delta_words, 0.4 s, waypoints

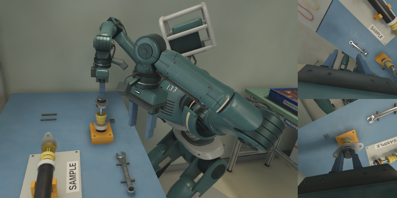R -153 398 881, 0 100 0, 15 0 -99, 25. L 12 321 523, -2 100 0, -67 -1 74, 57. Base. Camera 603, 4 41 91, 99 -10 0

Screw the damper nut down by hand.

R down 1 near 1 ccw 52 L right 0
